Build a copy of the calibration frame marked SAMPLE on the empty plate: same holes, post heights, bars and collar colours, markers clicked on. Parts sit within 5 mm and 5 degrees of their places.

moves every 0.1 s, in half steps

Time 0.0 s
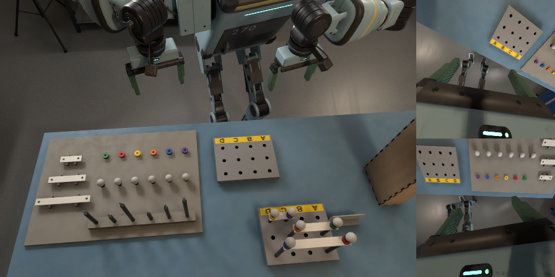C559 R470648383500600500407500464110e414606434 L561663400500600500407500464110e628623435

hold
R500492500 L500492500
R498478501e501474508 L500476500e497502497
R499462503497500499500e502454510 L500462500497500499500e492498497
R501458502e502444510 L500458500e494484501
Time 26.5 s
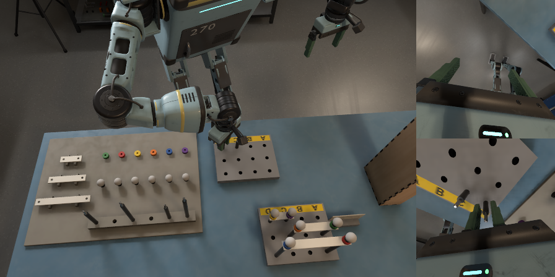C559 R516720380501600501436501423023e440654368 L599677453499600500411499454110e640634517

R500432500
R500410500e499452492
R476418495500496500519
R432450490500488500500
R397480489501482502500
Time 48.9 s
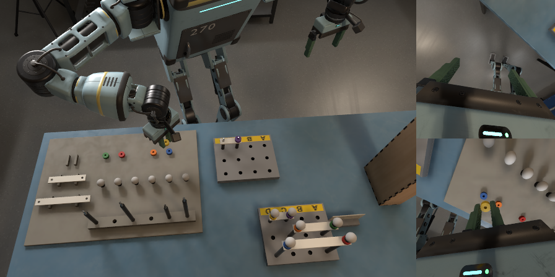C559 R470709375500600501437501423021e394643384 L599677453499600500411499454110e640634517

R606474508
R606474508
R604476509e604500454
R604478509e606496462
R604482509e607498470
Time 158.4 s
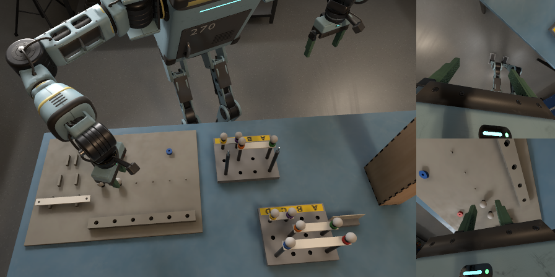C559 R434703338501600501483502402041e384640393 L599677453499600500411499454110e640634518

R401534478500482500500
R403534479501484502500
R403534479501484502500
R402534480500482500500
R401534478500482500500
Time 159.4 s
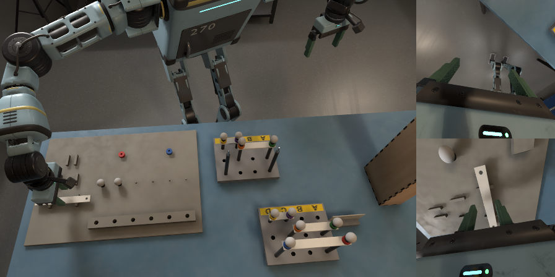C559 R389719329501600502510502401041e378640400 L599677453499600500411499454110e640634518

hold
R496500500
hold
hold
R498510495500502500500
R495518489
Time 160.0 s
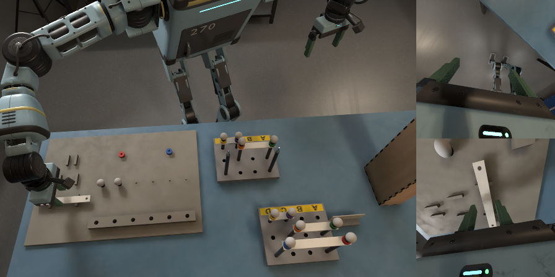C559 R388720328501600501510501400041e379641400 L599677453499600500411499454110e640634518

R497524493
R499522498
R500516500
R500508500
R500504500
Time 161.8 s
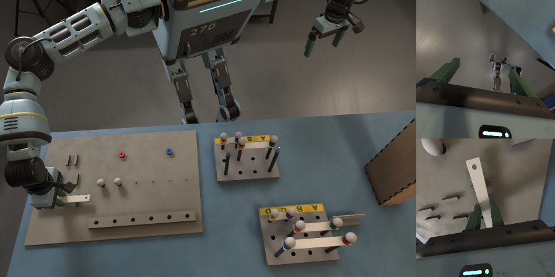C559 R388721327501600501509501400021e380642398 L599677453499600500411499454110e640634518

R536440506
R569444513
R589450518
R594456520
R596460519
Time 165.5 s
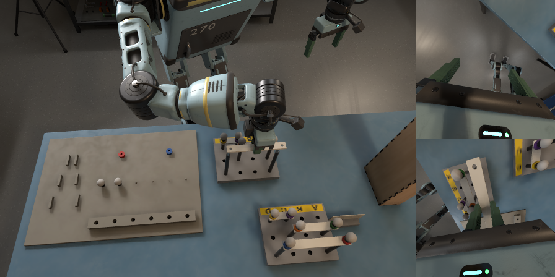C559 R537683357501600501509501400021e462641368 L599677453499600500411499454110e640634518

R494504501
R492508501
R494510501
R498510501
R500510500
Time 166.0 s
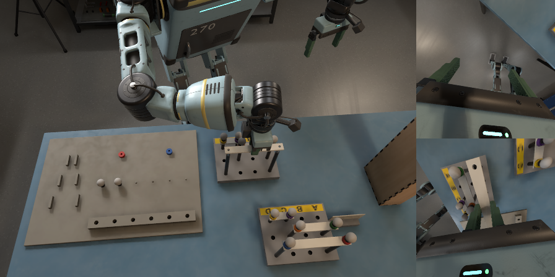C559 R536685357501600502509501400021e461643368 L599677453499600500411499454110e640634518

R500510500
R500512500
R500512500
R500512500
R500510500
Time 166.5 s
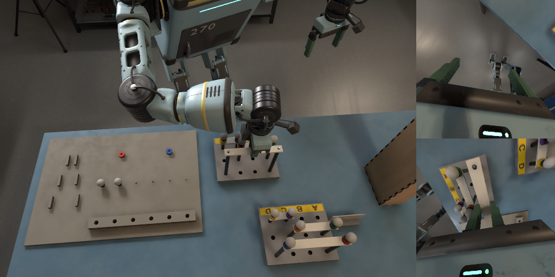C559 R536688357501600501509501400021e461644368 L599677453499600500411499454110e640634518

R500510500
R500512500
R500512500
R500510500
R500508500
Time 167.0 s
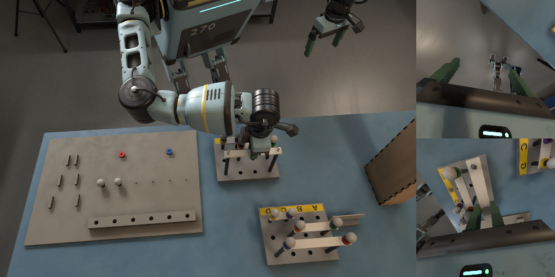C559 R536691357501600501509501400021e461646368 L599677453499600500411499454110e640634518

R500506500
hold
hold
R500500500
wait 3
R500500500500500500512
hold
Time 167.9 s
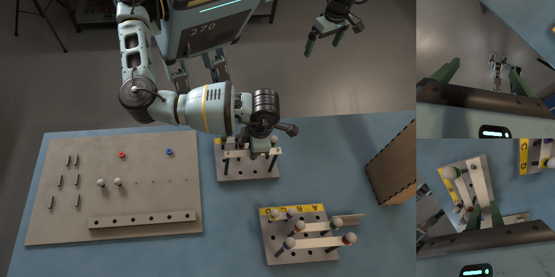C559 R536691357501600501509501400021e461646368 L599677453499600500411499454110e640634518

hold
hold
R500496500
R500478500
R496456500500502500509
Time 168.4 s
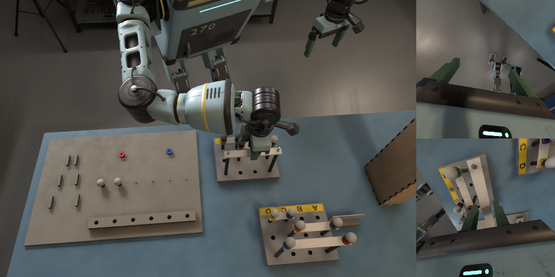C559 R536688357501600501509501400040e461645368 L599677453499600500411499454110e640634518

R476440504500506500500
R449440507500510500500e449462490
R421466509500516500500e416466489
R403496512503520501500e401488493
R398518512503520501500
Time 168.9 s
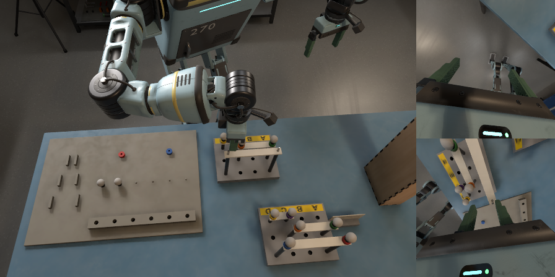C559 R518679359501600501496501400042e445638366 L599677453499600500411499454110e640634518

R401528513500520500500
R402536515501520502500
R404538514503520501500
R405540512502520499500
R406542511500518500500
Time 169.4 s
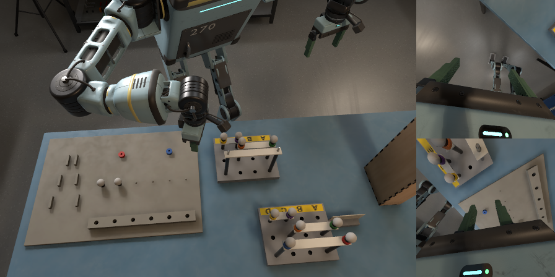C559 R492689363501600501477501403042e418643371 L599677453499600500411499454110e640634518

R407544513501518502500
R408546514503518501500
R407546513502518499500
R407546513500518500500
R407544513501520502500
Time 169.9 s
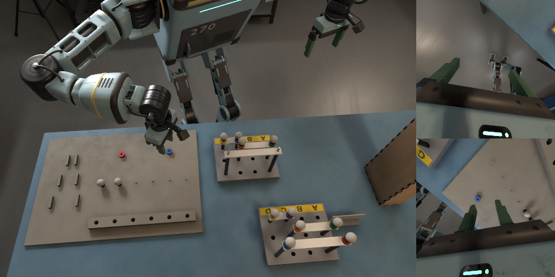C559 R467702367501600501461502408042e394645384 L599677453499600500411499454110e640634518

R408544514501520502500
R409544512500518500500
R407546513500518500500
R407546513500518500500
R410544514502518499500
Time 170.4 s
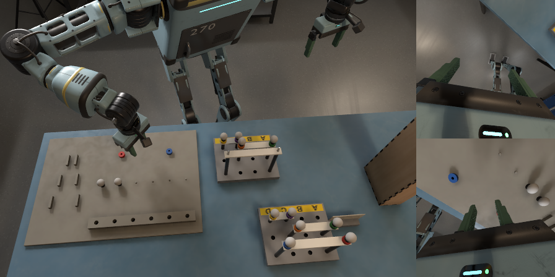C559 R442714370501600501445502416042e377639402 L599677453499600500411499454110e640634518

R418540512500516500500
R430534509501514502500
R447526508501512502500
R463518505500508500500
R479510503
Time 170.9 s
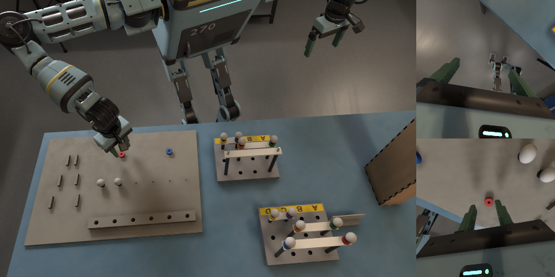C559 R428721373501600502437502422042e371633412 L599677453499600500411499454110e640634518

hold
hold
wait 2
R498510495
R494520492
R493526494
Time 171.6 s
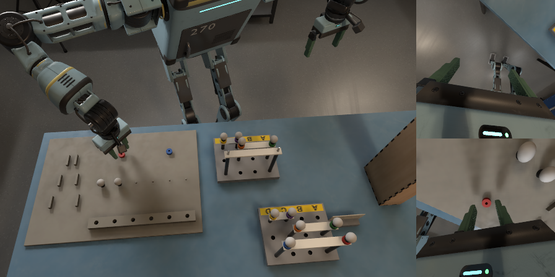C559 R426723372501600502437502423042e371633412 L599677453499600500411499454110e640634518

R497524499
R500516500
R500510500
hold
hold
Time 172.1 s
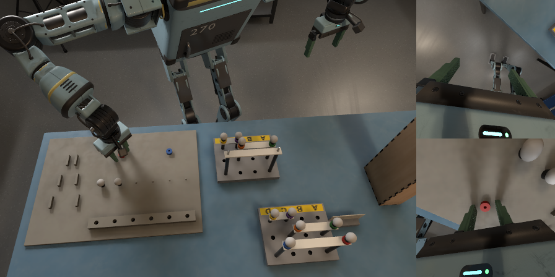C559 R426727371501600502437502423042e372635410 L599677453499600500411499454110e640634517

R500500500500500500460
R500500500500500500460
R500500500500500500462
hold
hold
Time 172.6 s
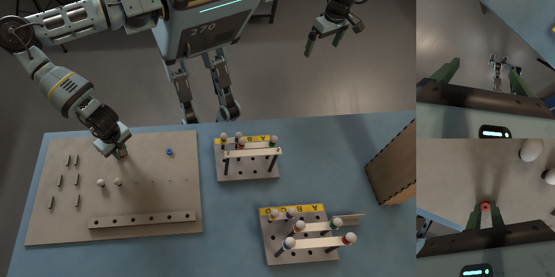C559 R426727371501600502437502423021e372635410 L599677453499600500411499454110e640634517

hold
R500476500
R506452499
R538442496
R575444491
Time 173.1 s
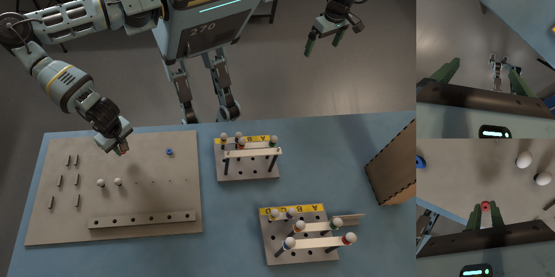C559 R429719371501600501437501423021e371633411 L599677453499600500411499454110e640634517

R595446488
R600448489
R601450490e553534431
R601452490e564524426
R602452488e572524426
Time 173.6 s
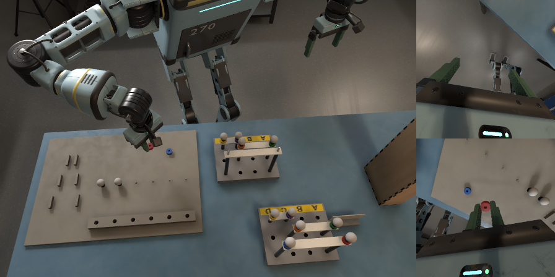C559 R458704368500600502437502422021e383642394 L599677453499600500411499454110e640634517

R603454490e578520429
R604458489500502500500
R604458489
R604456489497500499500
R604458489
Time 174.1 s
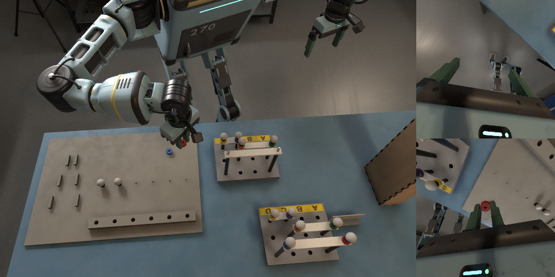C559 R483693365500600502437502423021e407646376 L599677453499600500411499454110e640634517

R603458490
R605458491
R605460491e606480473
R604460489
R604462489
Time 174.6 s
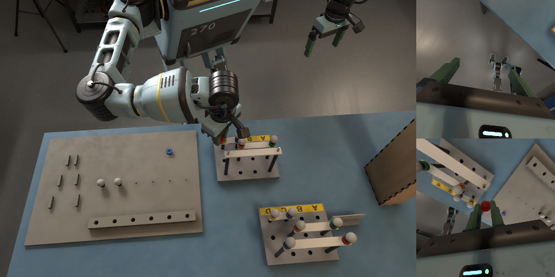C559 R514681362501600502437502423021e436642367 L599677453500600500411499454110e640634517

R605466491
R607468490
R609474489
R609482489498500501500
R606492488
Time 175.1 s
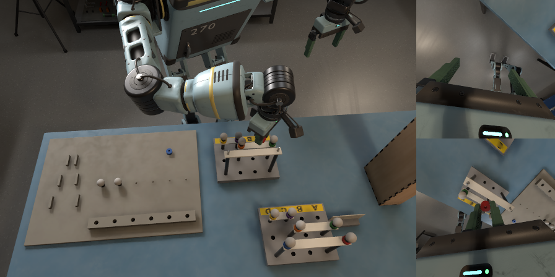C559 R540674359500600503437502423021e466637369 L599677453500600500411499454110e640634517

R594510489497500499500
R573530492
R543538494e539506518
R520538496
R505522496
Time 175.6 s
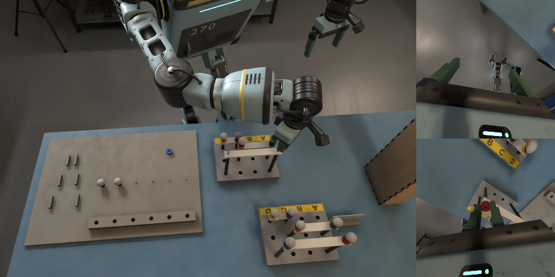C559 R557681357500600502437502423021e483637375 L599677453499600500411499454110e640634517

hold
hold
R500502500
hold
hold
R498502501
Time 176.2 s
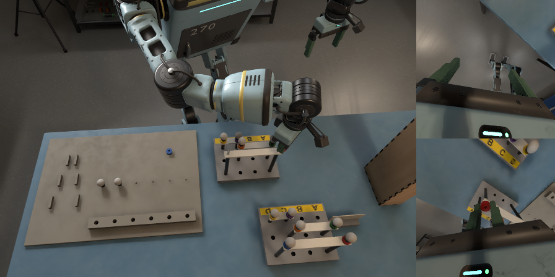C559 R557682357501600502437502423021e483637375 L599677453499600500411499454110e640634518

R495504504
R492504508
R492504508
R492506508
R496508506
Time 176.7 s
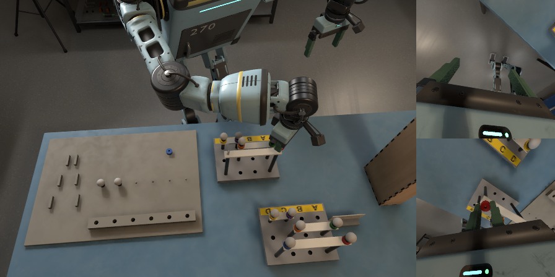C559 R555683359501600502437502423021e481639374 L599677453499600500411499454110e640634518

R497510503
R498510501
R499512498
R500512500
R500512500
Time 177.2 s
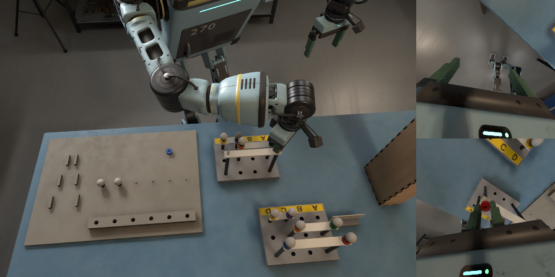C559 R555686359500600502437502423021e480640374 L599677453499600500411499454110e640634518

R500510500
R500512500
R500512500
R500512500
R500510500
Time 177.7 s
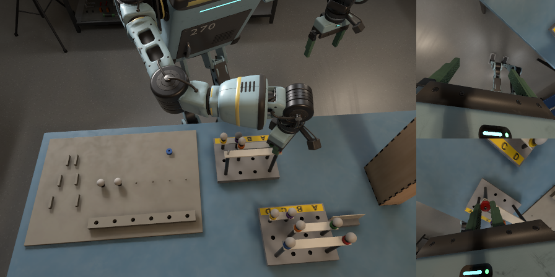C559 R555689359500600502437502423021e480642374 L599677453499600500411499454110e640634518

hold
hold
R500500500
hold
hold
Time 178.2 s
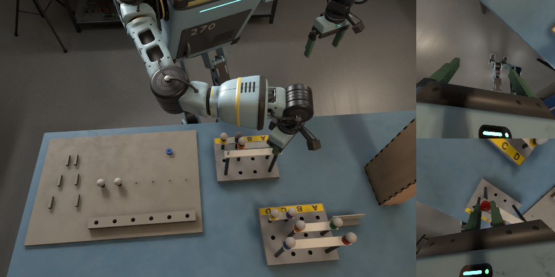C559 R555689359501600502437502423021e480642374 L599677453499600500411499454110e640634518

hold
R500500500500500500512
hold
hold
hold
R500492500
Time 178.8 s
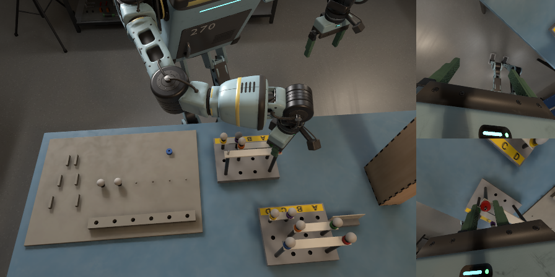C559 R555689359501600502437502423033e480642374 L599677453499600500411499454110e640634518

R500468500
R487450501500500500509
R454450509
R420466516
R399488518
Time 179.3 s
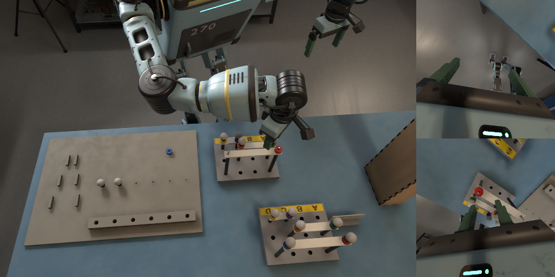C559 R546679361501600501437501423042e471639370 L599677453499600500411499454110e640634518

R391508520e390514474
R390518522e387516482
R390520522e387516491
R388522523503500501500
R390524522
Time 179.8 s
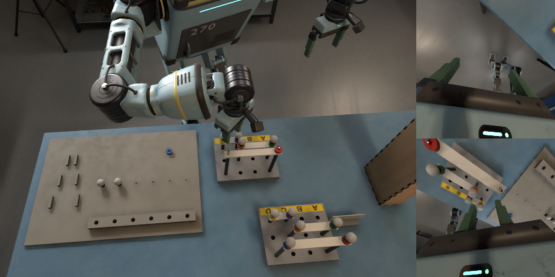C559 R517683367501600501437501423042e441643366 L599677453499600500411499454110e640634518

R390526522
R392530522
R393536521
R398546521
R403554519502500499500
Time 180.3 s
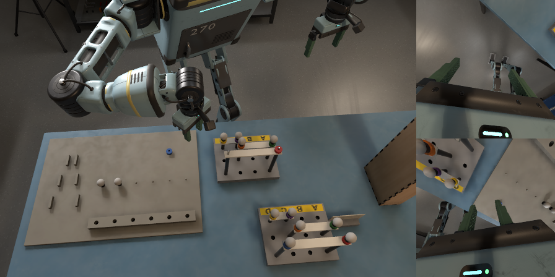C559 R488692373501600501436501423042e412647374 L599677453499600500411499454110e640634518

R411566517
R422578517
R440586513
R460584509e466506526
R476574504e485510515
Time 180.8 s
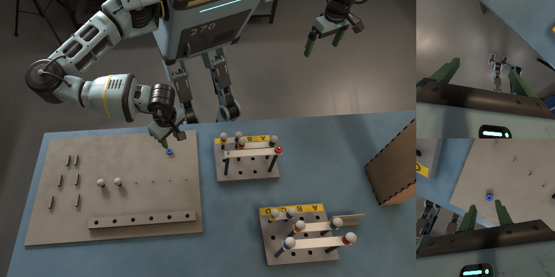C559 R470712377501600502437502423042e394650385 L599677453499600500411499454110e640634518

R487556501500500500500
R496538502
R500518500
hold
hold
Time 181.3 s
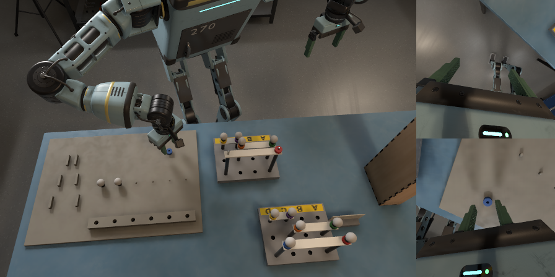C559 R468721377501600502436502423042e393652386 L599677453499600500411499454110e640634518

R497510497
R492522492
R491526495
R497524499
R500518500
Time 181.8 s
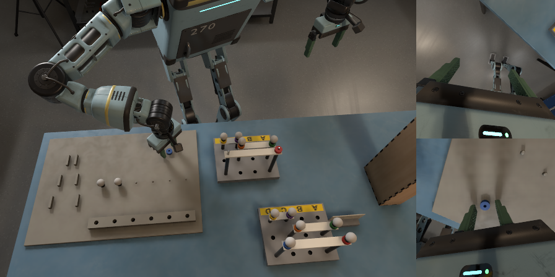C559 R467727376501600502436502423042e393654387 L599677453499600500411499454110e640634518

R500510500
hold
hold
R501500502500500500460
R500500500500500500460
R500500500500500500460
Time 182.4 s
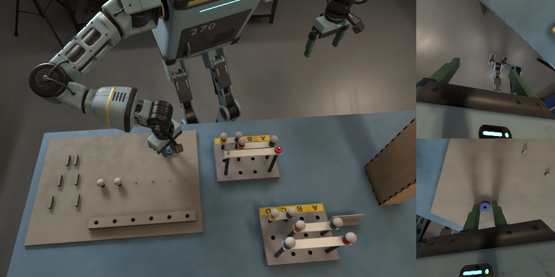C559 R467728376501600501436502423022e393654387 L599677453499600500411499454110e640634518

R500500500500500500472
hold
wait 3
R500474500
R505448498
R529430487
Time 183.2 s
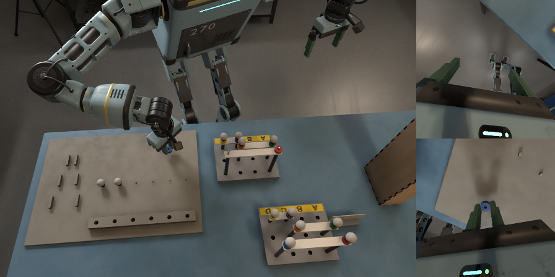C559 R467724376501600501436502423021e393652387 L599677453499600500411499454110e640634518

R558424477
R571424468e565494454
R577424466e575488452
R579426467e580486454
R582426468
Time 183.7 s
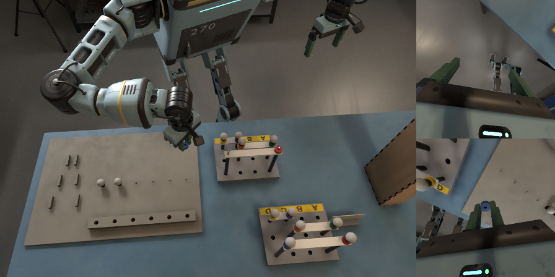C559 R486702368501600502437502423021e409650376 L599677453499600500411499454110e640634517

R581430466
R581430466498500501500
R583434465
R585438465
R579452467
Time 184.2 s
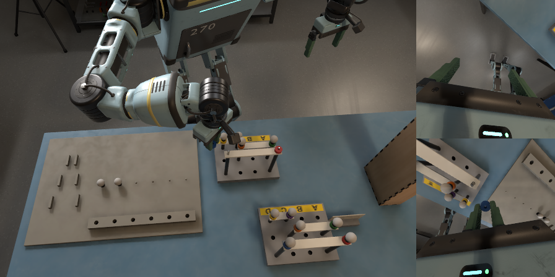C559 R506685360500600502437502423021e434644367 L599677453500600500411499454110e640634517

R570470471
R550496480
R528516490e524498500
R509518496
hold
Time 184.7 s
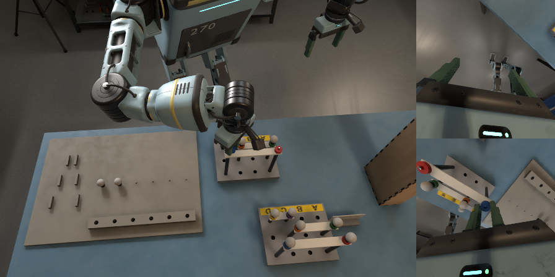C559 R520682354501600502437502423021e445642366 L599677453499600500411499454110e640633518

hold
hold
hold
R496502502
R493504503
R491506504
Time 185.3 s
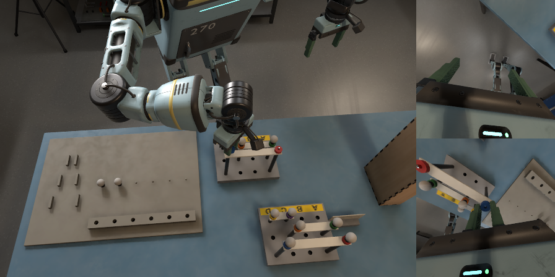C559 R519682354501600502437502423021e444643366 L599677453499600500411499454110e640633518

R492506506
R493508505
R498510501
R500512500
R500512500
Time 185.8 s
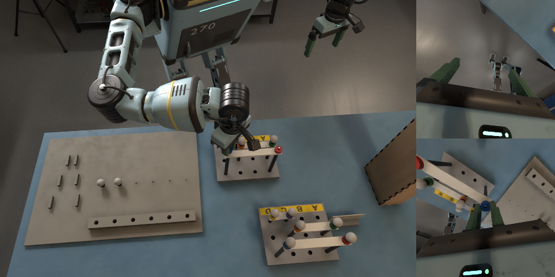C559 R518685355501600502437502423021e443644366 L599677453499600500411499454110e640633518

R500512500
R500510500
R500512500
R500512500
R500512500
